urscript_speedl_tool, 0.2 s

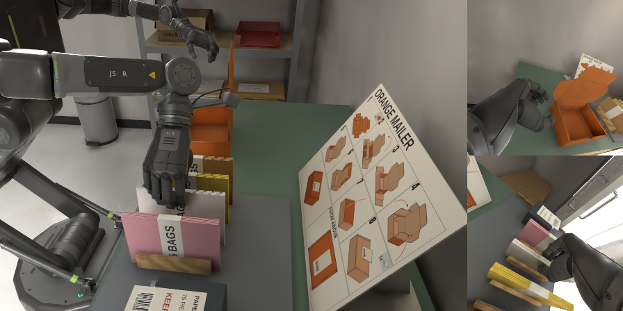R -98 430 486, 0 100 0, -11 0 -99, 6, tips 15 36 124, 21 56 126, 4 57 125, -12 56 122, -28 54 109. L -102 358 1116, 7 50 -86, -100 0 -7, 35, tips 15 -21 124, 21 -72 125, 4 -72 125, -12 -73 122, -28 -75 109. Base. Camera 1370, 0 56 83, 100 -1 0

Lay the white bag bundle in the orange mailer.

speedl(in_tool([0.000, 0.000, 0.000, 0.00, 0.00, 0.00]), a=5) # right
rq_move(255) # right
set_thumb([-0.005, -0.002, 0.003]) # right
set_index([0.000, 0.000, 0.000]) # right
set_middle([-0.001, -0.005, 0.002]) # right
set_ring([0.000, 0.000, 0.000]) # right
set_little([-0.001, -0.007, -0.004]) # right
speedl(in_tool([0.000, 0.000, 0.000, 0.00, 0.00, 0.00]), a=5) # left
rq_move(159) # left
set_thumb([0.000, 0.000, 0.000]) # left
set_index([0.000, 0.000, 0.000]) # left
set_middle([0.000, 0.000, 0.000]) # left
set_ring([0.000, 0.000, 0.000]) # left
set_little([0.000, 0.000, 0.000]) # left
set_base([0.000, 0.000, 0.00])
